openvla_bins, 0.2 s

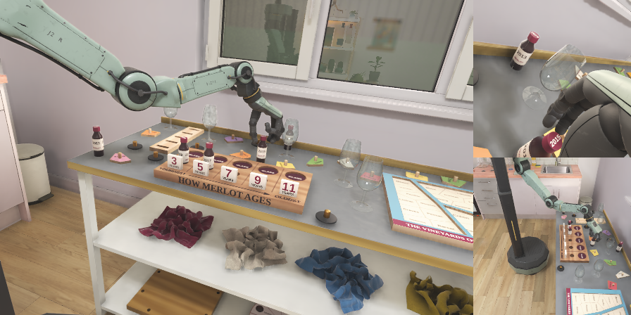R 98 -70 1088, -9 92 38, 93 -6 35, 44, tips 20 24 149, 31 87 150, 8 89 149, -14 49 80. Base. Camera 436, 8 -92 -38

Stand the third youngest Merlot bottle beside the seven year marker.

127 141 134 128 128 128 82 128 130 128 128 125 128 128 126 128 128 128 128 128 128 128
